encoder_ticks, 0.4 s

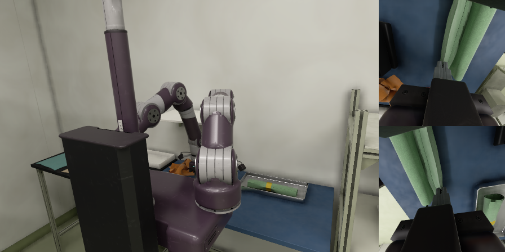R joints -20 38 39 73 1 29 -70, 461 -39 872, 0 1 -100, 100 -1 0, 2. L joints -12 56 0 104 0 20 -77, 461 103 871, 0 0 -100, -100 -1 0, 2. Torso joints 767. Base. Camera -503 -461 1480, 82 51 -27, 51 -86 -6
1816,2486,2489,2883,2056,2378,1255,2,1910,2685,2052,3227,2047,2277,1167,2,767,0,0,2048

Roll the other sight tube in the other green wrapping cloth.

1798,2405,2518,2962,2053,2355,1275,2,1901,2619,2071,3308,2048,2245,1175,3,766,0,0,2048
